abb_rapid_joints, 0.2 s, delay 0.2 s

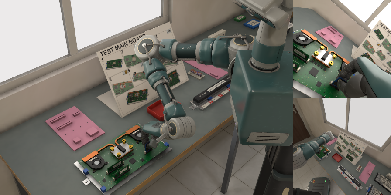R joints 77 27 -122 131 37 -115 159, 361 -107 859, 13 -10 -99, 69 -70 17, 0, tips 15 43 123, 23 53 125, 6 54 125, -10 43 56, -22 42 51. Torso joints 728. Base. Camera 325 781 1802, 4 -78 -63, -100 -5 0
MoveAbsJ [77.0,26.5,-122.4,131.4,37.3,-114.8,159.0], vmax, fine, tool0;
g_MoveTo 0.0;
Set_thumb [14.8,43.1,122.9];
Set_index [23.2,53.3,125.1];
Set_middle [5.8,53.7,124.6];
Set_ring [-10.4,42.8,55.7];
Set_little [-21.6,41.6,51.0];
Set_torso [728.0];
Set_base [0.0,0.0,0.0];

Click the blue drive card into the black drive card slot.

MoveAbsJ [77.8,26.6,-122.9,131.4,38.1,-113.7,159.0], vmax, fine, tool0;
g_MoveTo 0.4;
Set_thumb [21.2,80.8,99.1];
Set_index [18.7,33.0,114.9];
Set_middle [4.6,33.4,112.6];
Set_ring [-10.6,43.1,55.3];
Set_little [-21.2,41.5,51.0];
Set_base [-0.1,0.0,0.0];
